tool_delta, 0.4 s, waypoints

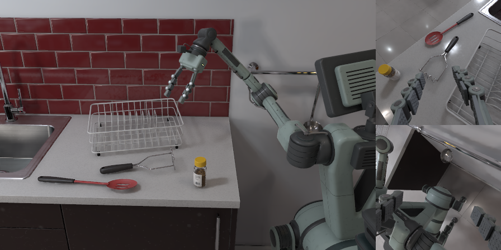R 803 407 1363, -54 84 6, 81 50 30, 116. L -44 510 1234, -46 77 -44, -79 -13 60, 53. Camera 765, 0 45 89, 100 0 0

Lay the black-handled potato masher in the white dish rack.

R500499500500500500500 L520515608512457536500
